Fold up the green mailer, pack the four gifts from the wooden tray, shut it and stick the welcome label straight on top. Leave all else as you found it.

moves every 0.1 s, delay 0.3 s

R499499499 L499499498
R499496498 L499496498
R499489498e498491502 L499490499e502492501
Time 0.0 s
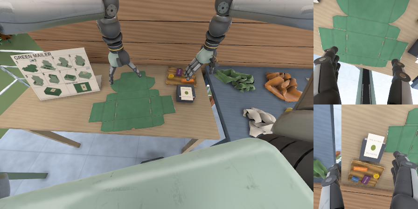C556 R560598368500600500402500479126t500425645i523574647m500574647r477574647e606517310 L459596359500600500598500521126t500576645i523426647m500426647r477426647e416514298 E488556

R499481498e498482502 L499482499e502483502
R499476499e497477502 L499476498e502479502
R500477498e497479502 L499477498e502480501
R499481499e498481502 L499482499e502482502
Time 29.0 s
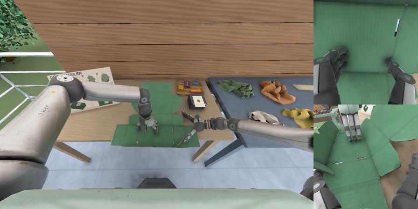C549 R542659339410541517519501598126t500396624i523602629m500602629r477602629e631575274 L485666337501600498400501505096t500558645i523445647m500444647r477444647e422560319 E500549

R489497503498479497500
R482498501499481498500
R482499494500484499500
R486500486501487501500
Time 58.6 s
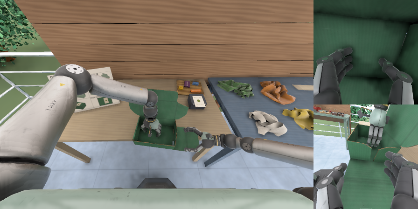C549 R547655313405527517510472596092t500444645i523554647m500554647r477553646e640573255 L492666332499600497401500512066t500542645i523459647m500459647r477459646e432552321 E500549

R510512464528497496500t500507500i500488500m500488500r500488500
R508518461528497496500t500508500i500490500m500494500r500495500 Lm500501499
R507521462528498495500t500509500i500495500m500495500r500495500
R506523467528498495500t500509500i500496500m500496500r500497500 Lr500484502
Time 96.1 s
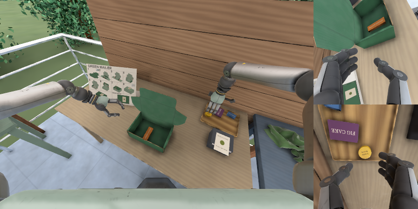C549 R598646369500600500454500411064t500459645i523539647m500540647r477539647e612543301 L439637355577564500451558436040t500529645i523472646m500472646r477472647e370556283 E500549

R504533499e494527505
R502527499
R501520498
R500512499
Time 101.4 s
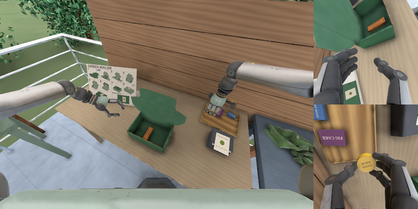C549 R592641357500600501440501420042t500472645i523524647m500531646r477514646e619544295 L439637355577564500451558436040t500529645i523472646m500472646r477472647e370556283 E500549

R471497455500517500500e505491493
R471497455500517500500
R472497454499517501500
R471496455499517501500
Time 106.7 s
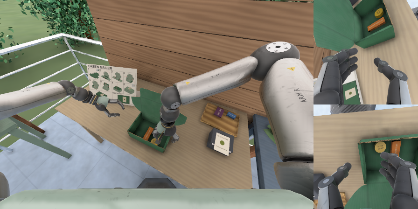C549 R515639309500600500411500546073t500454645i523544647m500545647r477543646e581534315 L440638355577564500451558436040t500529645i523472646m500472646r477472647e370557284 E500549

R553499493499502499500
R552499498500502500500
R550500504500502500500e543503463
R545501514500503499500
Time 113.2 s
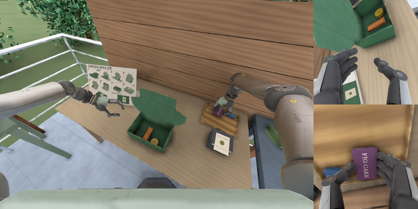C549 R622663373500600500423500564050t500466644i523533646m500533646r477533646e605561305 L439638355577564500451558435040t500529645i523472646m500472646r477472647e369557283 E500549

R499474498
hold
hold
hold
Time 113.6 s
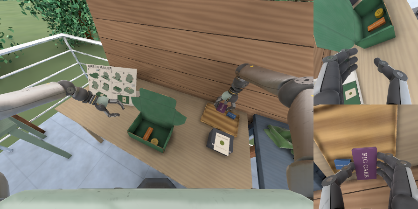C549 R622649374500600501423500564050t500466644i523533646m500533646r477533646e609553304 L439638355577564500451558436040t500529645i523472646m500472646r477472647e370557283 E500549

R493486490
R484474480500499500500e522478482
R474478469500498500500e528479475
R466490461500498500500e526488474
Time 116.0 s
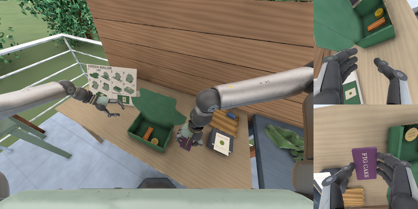C549 R538638304501600499413501549050t500466644i523533646m500533646r477533646e608537303 L439638355577564500451558436040t500529645i523472646m500472646r477472647e370557284 E500549

R455502528500498500500e451493514
R458503529500498501500e458500510
R468509529500498501500e467506507
R482515529
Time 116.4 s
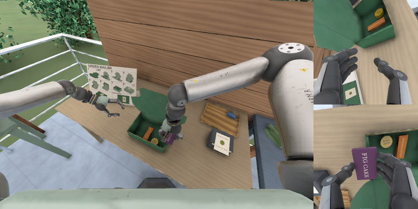C549 R516638313501600500411501546050t500466644i523533646m500533646r477533646e584535314 L439637355577564500451559436040t500529645i523472646m500472646r477472647e370557284 E500549

R496525525
R503532519
R504536511e498529504
R503535503
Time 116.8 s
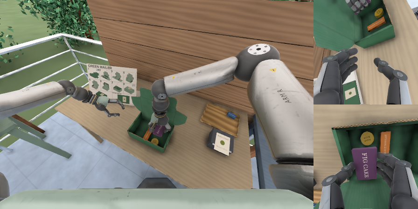C549 R504642325501600499410501544050t500466644i523533646m500533646r477533646e570537318 L440637355577564500451558435040t500529645i523472646m500472646r477472647e370556283 E500549

R502531499
R501522499
R501511499
hold
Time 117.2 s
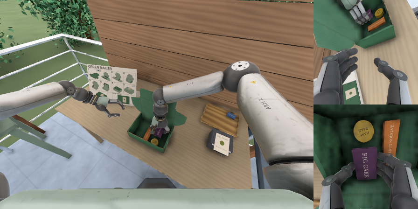C549 R505660330500600499410501544050t500466644i523533646m500533646r477533646e567549319 L439638355577564500451558436040t500529645i523472646m500472646r477472647e370557284 E500549

R501499499501499500500
hold
Rt500515498i500492499m500492499r500492499
R501500499t500505500i500497500m500497500r500497500
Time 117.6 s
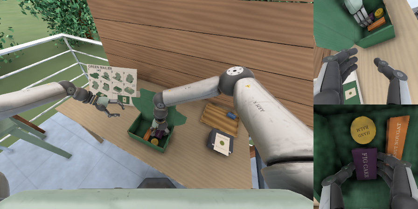C549 R505665330500600499410500544050t500466644i523533646m500533646r477533646e567553319 L439638355577564500451558436040t500529645i523472646m500472646r477472647e370557284 E500549

Rt500499500i500501500m500501500r500501500
hold
Ri500501500m500501500r500501500
Rt500500499i500501500m500501500r500501500
Rt500498500i500503500m500503500r500503500
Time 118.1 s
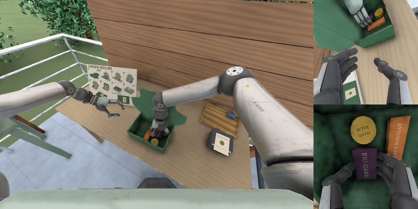C549 R505665330500600500410500543053t500464645i523534647m500534647r477534647e566554319 L439638355577564500451558436040t500529645i523472646m500472646r477472647e370557284 E500549

Rt500493500i500506500m500506500r500506500
R501497499t500493500i500506500m500506500r500506500
R501488499
R501478497t500496500
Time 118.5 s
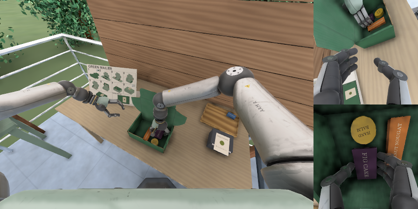C549 R505665330500600500410500543056t500463644i523536647m500536647r477536647e566554319 L439638355577564500451558436040t500529645i523472646m500472646r477472647e370557284 E500549

R499467492
R499459487t500499501e505474498
R502458479500499500500e507471496
R508464473500498500500t500501500
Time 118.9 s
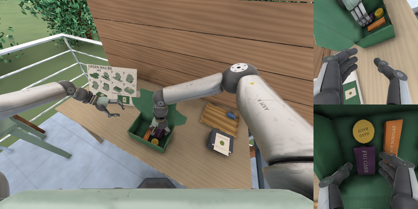C549 R505659330500600500410500543067t500457644i523541647m500541647r477541647e568551319 L440638355577564500451558436040t500529645i523472646m500472646r477472647e370557284 E500549

R521475471499495500500
R534485470499491500500
R543492470499489500500
R547495471500489500500
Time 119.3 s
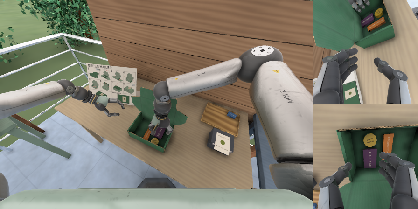C549 R507640320500600501409500541067t500456645i523541647m500541647r477541647e572538318 L440637355577564500451558436040t500529645i523472646m500472646r477472647e370556283 E500549

R549496475500489500500e544494482
R550497479499489500500e548494477
R552498486499489500500
R554499492499489499500
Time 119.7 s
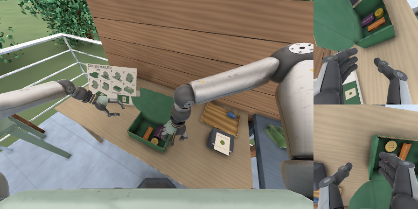C549 R522637310500600501404500528066t500457645i523541647m500541647r477541647e589534312 L439637355577564500451558436040t500529645i523472646m500472646r477472647e370556283 E500549

R554500499500488499500
R553501506500488499500
R550501516500489500500e536504462
R547502525500489500500
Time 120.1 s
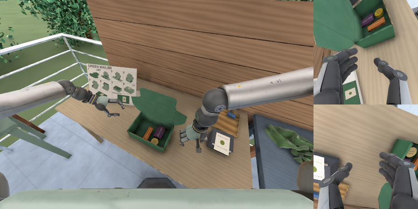C549 R548637303500600500400500509066t500457645i523541647m500541647r477541647e612534300 L439637355577564500451558436040t500529645i523472646m500472646r477472647e370556284 E500549

R546502529500488499500
R545502530500488499500
R545502531500488499500
R544502531500489499500e505502493
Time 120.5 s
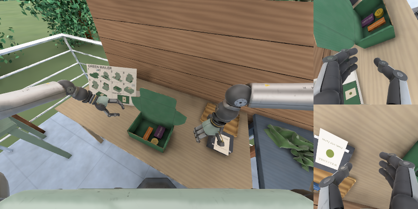C549 R569638312499600500400499492066t500457645i523541647m500541647r477541647e628537283 L439637355577564500451558436040t500529645i523472646m500472646r477472647e370556284 E500549

R545502532501489499500e502498496
R545502532501488500500
R544502531500488500500
R545502532500488499500
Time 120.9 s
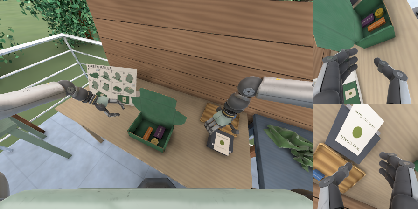C549 R589639326500600499403500475066t500457645i523541647m500541647r477541647e633539275 L439637355577564500451558436040t500529645i523472646m500472646r477472647e370557284 E500549

R545502532501488499500
R544502531501489499500e491505516
R544502530500489499500
R545501531500488500500
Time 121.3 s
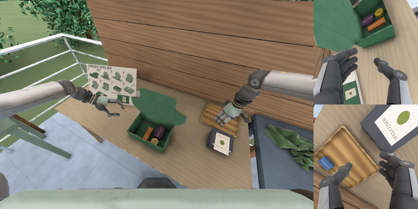C549 R609640340500600499409499457066t500457645i523541647m500541647r477541647e633539276 L439637355576564500451558436040t500529645i523472646m500472646r477472647e369556284 E500549

R545501532501488500500e480511528
R543503530501489499500e476516531
R537508525501491499500e473522532
R527511519501493499500e471524530
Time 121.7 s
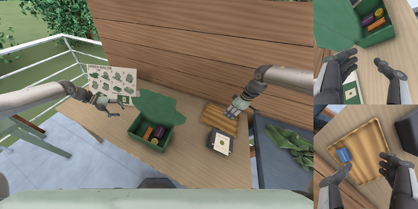C549 R626642353499600499417499444066t500457645i523541647m500541647r477541647e628541284 L439637355576564500451558436040t500529645i523472646m500472646r477472647e369557284 E500549

R514508510
R504502503501499499500
hold
hold
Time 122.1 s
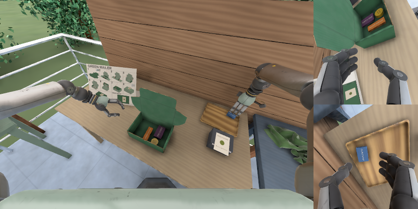C549 R642646364499600499426499433066t500457645i523541647m500541647r477541647e617550296 L439637355577564500451558436040t500529645i523472646m500472646r477472647e369557283 E500549

hold
hold
R500514499500498500500t500504500i500497500m500497500r500497500
R501529499500496500500t500505500i500495500m500495500r500495500
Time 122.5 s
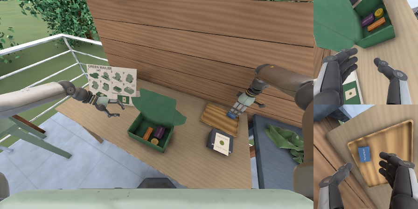C549 R643646365500600500426500432066t500457645i523541647m500541647r477541647e616551298 L439638355577564500451558436040t500529645i523472646m500472646r477472647e369557284 E500549

R501532499t500502500i500499500m500499500r500499500e486529510
R500527499500498499500t500509499i500496499m500496499r500496499e486526508
R499521497t500502500i500498500m500498500r500498500e489520506
R499514497t500507500i500496500m500496500r500496500e492514504
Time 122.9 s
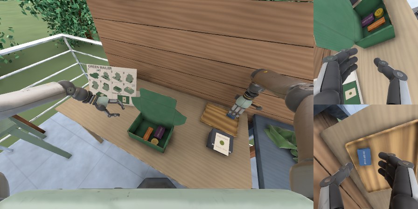C549 R643655365500600500429500430061t500460645i523538647m500538647r477538647e614555300 L439638355577564500451558436040t500529645i523472646m500472646r477472647e370557284 E500549

R499509497t500499500i500499500m500499500r500499500
R499506497
Ri500501500r500501500
R499501498
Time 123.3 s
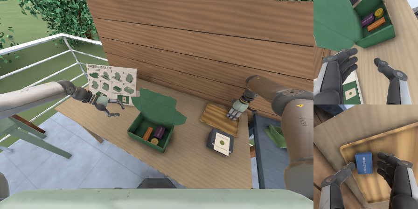C549 R643663365500600500430500429053t500465645i523535646m500535647r477535646e610563302 L439637355577564500451558436040t500529645i523472646m500472646r477472647e369556283 E500549

hold
Rm500501501
Rt500501501i500498501m500499501r500499501
R499500498t500504500i500495500m500495500r500496500
R499499498
Rt500505500i500495500m500495500r500495500
Rt500505500i500495500m500495500
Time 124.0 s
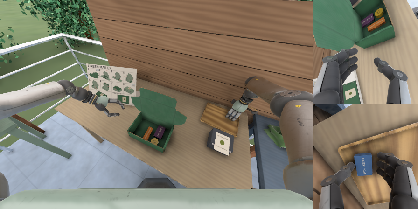C549 R643664365500600500429500429054t500463645i523536647m500535646r477535646e610564302 L439637355577564500451558436040t500529645i523472646m500472646r477472647e370556284 E500549

Rt500505500i500495500m500495500r500496500
Rt500505500i500495500m500495500r500496500
Rt500505500i500495500m500495500r500496500
Rt500501500i500495500m500495500r500496500
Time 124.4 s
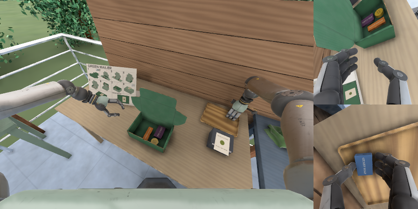C549 R643664365500600500430500429044t500468645i523530647m500530646r477531646e610563302 L439637355577564500451558436040t500529645i523472646m500472646r477472647e369556283 E500549

Rt500499500i500499500m500501500r500496500
Ri500501500m500501500r500496501
Rr500496501
Rt500505499i500497499m500497500r500499500
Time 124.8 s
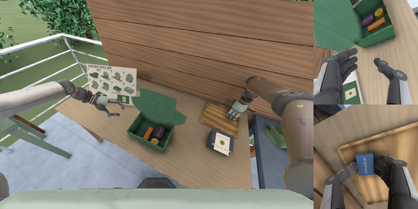C549 R643664365500600500429500429037t500471645i523526647m500526647r477527646e610563302 L439637355577564500451558436040t500529645i523472646m500472646r477472647e369556283 E500549

Rt500513496i500492498m500493498r500495498
Rt500520494i500489497m500490497r500492497
Rt500520494i500489497m500490497r500491497
Rr500491497
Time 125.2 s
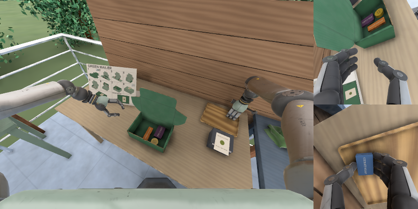C549 R643664365500600500429500429038t500470645i523525647m500526647r477525647e611563302 L439637355577564500451558436040t500529645i523472646m500472646r477472647e370556284 E500549

hold
Rm500490498
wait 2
R499498498
R499494498
R500486498
R500476498
R499466498
